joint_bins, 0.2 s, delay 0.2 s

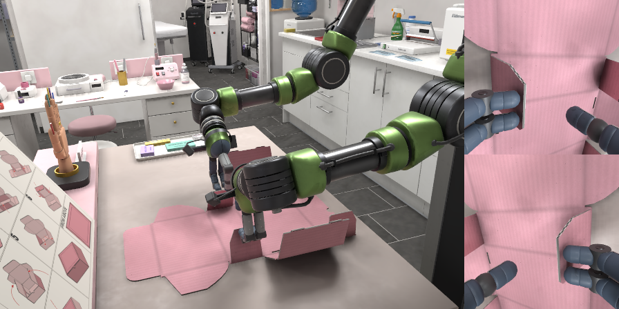R joints 1 23 63 66 -89 85, 600 -66 68, 0 44 -90, 0 -90 -44, 43, tips 0 -32 129, 12 28 131, -12 28 130. L joints 2 23 62 66 -90 85, 600 74 68, 0 -45 -90, -1 -90 45, 43, tips 0 32 129, 12 -29 131, -12 -28 131. Torso joints 731. Base. Camera 799 764 527, -24 -89 -39, -96 28 -5

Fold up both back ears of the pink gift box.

130 130 109 142 131 103 94 128 128 128 128 128 128 128 129 128 130 130 109 141 131 104 93 128 128 128 128 129 127 128 128 128 128 128 128 128
